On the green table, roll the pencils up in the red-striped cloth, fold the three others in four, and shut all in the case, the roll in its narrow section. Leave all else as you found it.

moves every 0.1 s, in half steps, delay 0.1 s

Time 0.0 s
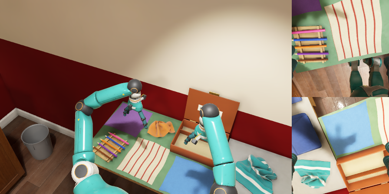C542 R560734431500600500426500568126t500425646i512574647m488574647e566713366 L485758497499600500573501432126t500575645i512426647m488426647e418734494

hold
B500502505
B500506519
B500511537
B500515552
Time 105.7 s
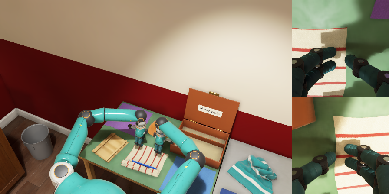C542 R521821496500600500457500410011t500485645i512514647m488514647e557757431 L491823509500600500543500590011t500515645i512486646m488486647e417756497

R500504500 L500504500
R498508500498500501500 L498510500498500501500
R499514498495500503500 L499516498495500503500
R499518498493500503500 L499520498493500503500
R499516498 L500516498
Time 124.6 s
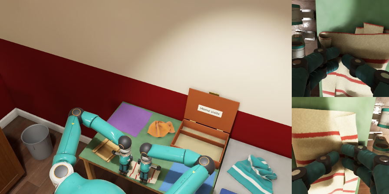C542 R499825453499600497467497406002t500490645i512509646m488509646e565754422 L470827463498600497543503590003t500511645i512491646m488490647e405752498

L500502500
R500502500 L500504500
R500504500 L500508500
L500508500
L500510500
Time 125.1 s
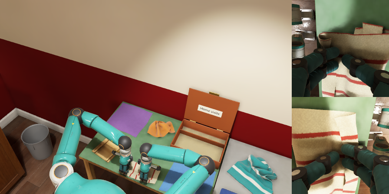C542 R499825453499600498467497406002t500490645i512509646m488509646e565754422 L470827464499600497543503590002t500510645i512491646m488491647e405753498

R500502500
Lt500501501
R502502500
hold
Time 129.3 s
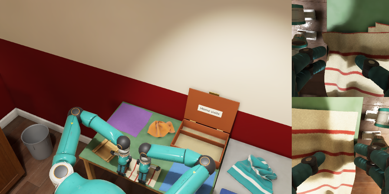C542 R498820451499600498464498407048t500467645i512531647m488532647e566751421 L469822461499600498543503590048t500533645i512468647m488468646e404749497

R504476509502510499500 L504478509502500499500
R504482507502508499500 L503484507502500499500
R503490505502506499500 L503488505
R501496502 L501494502
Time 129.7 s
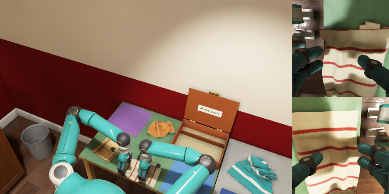C542 R499815452500600500458500409051t500465646i512533647m488534647e566749420 L470818463500600499543501590051t500535645i512466647m488466646e404747497

hold
hold
R509496498t500509500i500491500m500491500 L504500501t500509500i500492500m500492500
R521492497t500503500i500498500m500498500 L509500504t500512500i500488500m500488500
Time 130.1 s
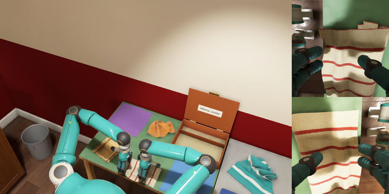C542 R499815452500600501457501410049t500466646i512532647m488533647e566749419 L470817463500600499543501590054t500536645i512465647m488465647e404747497

R532488495t500508499i500493499m500493499 L517498506t500511500
R540486495t500505500i500494500m500494500e520490466 L520498509
R545486494t500505500i500495500 L522496509
R547484495t500501500i500499500m500499500 L522498509
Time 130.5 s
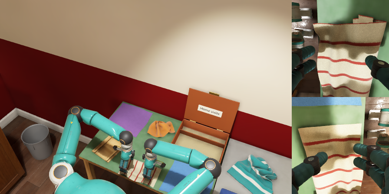C542 R508812451500600501457501410034t500474645i512525647m488525647e571747412 L474816465500600499543501590074t500547645i512455647m488455647e407747497

R547484495t500508498i500494498m500494498 L522498509
R546482496t500501500i500499500m500499500 L523498507
R546482496t500505499i500496499m500495499 L523498507
R544480498t500498501i500501501m500501501 L521498507
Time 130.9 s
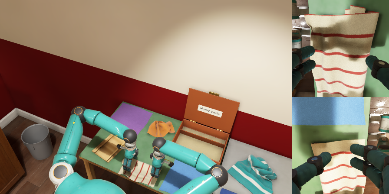C542 R518808450500600501457501410028t500478645i512522646m488522646e576747403 L479816467500600499543501590075t500547645i512455647m488454646e411748496

R543478500 L521498505
R544478504 L524500504
R544478504 L524502504
R543478502e506492473 L522502503
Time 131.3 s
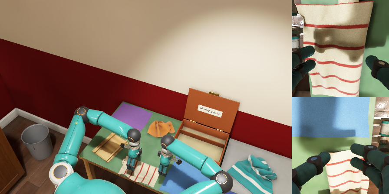C542 R527803451500600501457500410029t500476645i512523647m488523647e579747396 L484816468500600499543501590075t500547645i512455647m488454646e415748496

R542476504e504490476 L522500503502498500500
R544476504e506496477 L522500503
R545476502e506498477 L520504503
R543478502e502496482 L518508502
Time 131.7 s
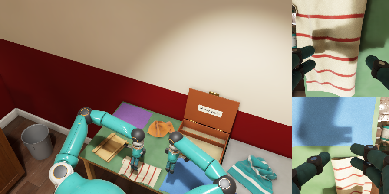C542 R537798451499600500457500410029t500476645i512523647m488523647e580746390 L489816468499600500542500591075t500547645i512455647m488454646e419749495

R538478503500500498500 L514518501
R534480502 L510530500e510510500
R529482501 L506538501e508516502
R522486501 L504538501e505520503
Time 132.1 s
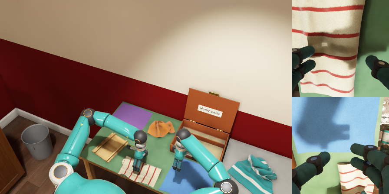C542 R544793451500600501457501410029t500476645i512523647m488523647e581745386 L491822469499600500542500591075t500547645i512454647m488454646e422751495

R516490502 L500532500e503516503
R510492502 L500520500e500506502
R504496499
hold
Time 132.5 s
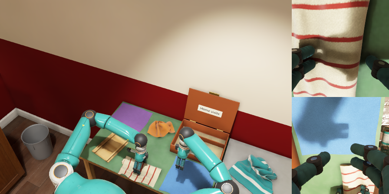C542 R547791452500600501457501410029t500476645i512523647m488523647e581744386 L491827469499600500542500591075t500547645i512454647m488454646e423754495

R500500500
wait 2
L501496502
L501492502
L503490505
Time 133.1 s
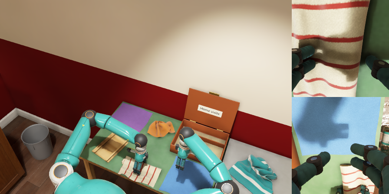C542 R547791452500600501457501410029t500476645i512523647m488523647e581744386 L491826469500600500542500591075t500547645i512454647m488454646e423753495

L504492509500498500500
L504498511
L504502509
L503508507
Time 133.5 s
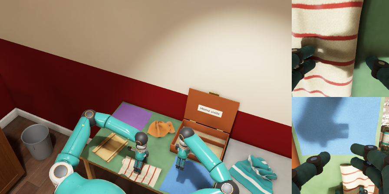C542 R547791452500600501457501410029t500476645i512523647m488523647e581744386 L492825471500600500541500591075t500547645i512454647m488454646e423753495

L501510504
L501508502
L502506500
hold
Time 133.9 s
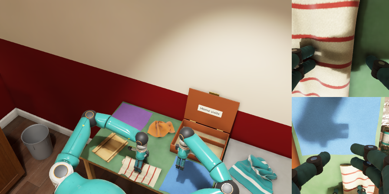C542 R547791452500600501457501410029t500476645i512523647m488523647e581744386 L493827472500600500541500591075t500547645i512454647m488454646e423754495

hold
hold
L499500498t500491500i500508500m500509500
Lt500488500i500512500m500512500
L499500498t500488500i500512500m500512500
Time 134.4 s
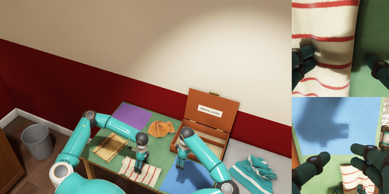C542 R547791452500600501457501410029t500476645i512523647m488523647e581744386 L493827471500600500541500591068t500543645i512458647m488458647e423754495

L499500498t500488500i500512500m500512500
L497500495t500488500i500512500m500512500
L497500495t500499500i500501500m500501500
L499500496t500495499i500504499m500504499
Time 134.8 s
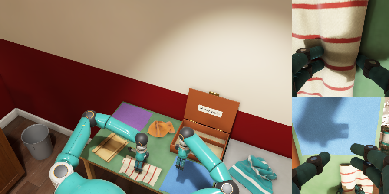C542 R547791452500600501457501410029t500476645i512523647m488523647e581744386 L492827470500600500541500591040t500529646i512471647m488472647e423754495

L499500496t500491498i500507499m500507499
L497500493t500489497i500509498m500509498
L497500493t500491498m500507499
L497502495t500493498i500505499m500505499
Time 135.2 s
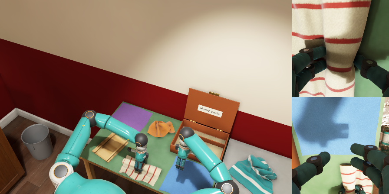C542 R547791452500600501457501410029t500476645i512523647m488523647e581744386 L492827469500600501541500591036t500527645i512473646m488474646e423754495

Lt500495499i500504499m500504499
L499502498
hold
hold
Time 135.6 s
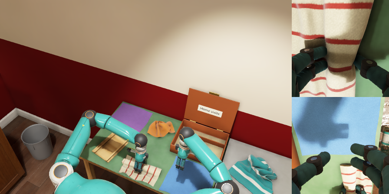C542 R547791452500600501457501410029t500476645i512523647m488523647e581744386 L491827469500600501541500591036t500527645i512473646m488474646e423754495

Lm500503500
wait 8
L500500500
L500496500
L500492502
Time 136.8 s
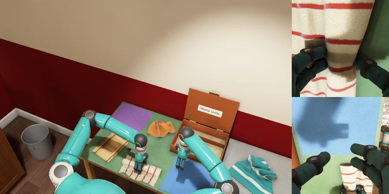C542 R547791452500600501457501410029t500476645i512523647m488523647e581744386 L491826469500600500541500591035t500526645i512474646m488474646e423754495

L500490502t500495499m500504499
L500488502t500495499i500504500m500504499
L502486500t500495499i500505500m500505499
L502484500t500495499i500505499m500505499
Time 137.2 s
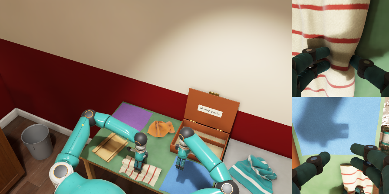C542 R547791452500600501457501410029t500476645i512523647m488523647e581744386 L491824469500600500541500591025t500521644i512478646m488478646e422752495

L500486500t500494499i500505499m500505499
L500488500t500494499i500505499m500505499
L500490500t500500502i500501501m500502501
Lt500500503i500501502m500501502
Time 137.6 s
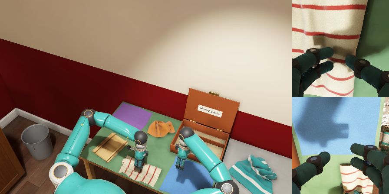C542 R547791452500600501457501410029t500476645i512523647m488523647e581744386 L491821469500600500541500591014t500515643i512483645m488483645e422751495

Li500501502m500501502
Lt500497501i500503501m500503501
Lt500495500i500505500m500505500
Lt500494500i500505500m500505500
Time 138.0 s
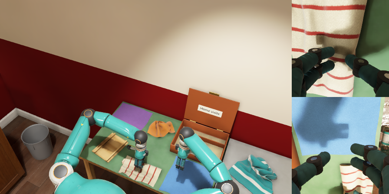C542 R547791452500600501457501410029t500476645i512523647m488523647e581744386 L491821469500600500541500591011t500514646i512485647m488485647e422751495

Lt500495500i500505500m500505500
Lt500495500i500505500m500505500
Lt500494500i500505500m500505500
Lt500495500i500506500m500505500
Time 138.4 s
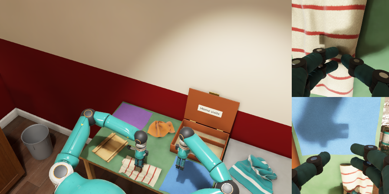C542 R547791452500600501457501410029t500476645i512523647m488523647e581744386 L491821469500600500541500591000t500508646i512491647m488491647e422751495

Lt500494500i500506500m500505500
Lt500495500i500506500m500506500
L500492500i500506500m500506500
L498480501t500496498i500504498m500504498
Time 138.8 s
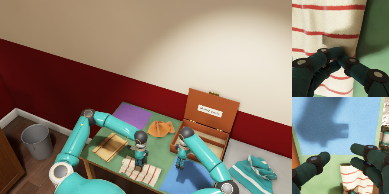C542 R547791452500600501457501410029t500476645i512523647m488523647e581744386 L491820469499600500541500591000t500504647i512495648m488495648e422751495

L493468504t500491495i500508496m500507496
L486462507t500487493i500511495m500510495
L475470511t500487493i500511495m500511495
L463482516t500502500i500500499m500500499
